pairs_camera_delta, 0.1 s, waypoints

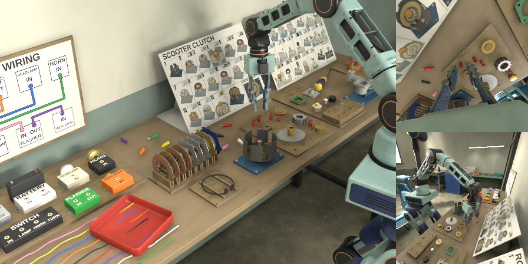R 221 -97 1815, 6 92 38, 97 -14 18, 28. Base. Camera 1778, -2 -85 -53

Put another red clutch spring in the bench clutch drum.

position x=-5 y=+13 z=+8 | base forward=+0 left=+0 turn_left=+0.0
